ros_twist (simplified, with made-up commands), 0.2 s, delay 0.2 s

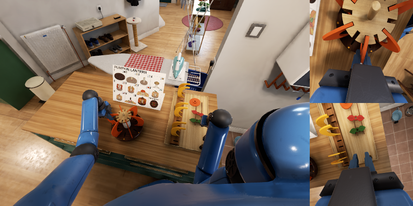R 338 -397 1088, 30 -21 -93, -58 -82 0, 22. L 613 123 989, -10 -24 -96, -93 36 0, 10. Base. Camera 101 -22 1740, 58 -18 -80, -30 -95 0

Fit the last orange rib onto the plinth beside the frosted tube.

right_twist: {linear: {x: 0.000, y: 0.000, z: 0.000}, angular: {x: 0.00, y: 0.00, z: 0.00}}
right_gripper: {position: 0.022}
left_twist: {linear: {x: 0.000, y: 0.000, z: -0.034}, angular: {x: 0.00, y: 0.00, z: 0.00}}
left_gripper: {position: 0.000}
cmd_vel: {linear: {x: 0.000, y: 0.000}, angular: {z: 0.00}}
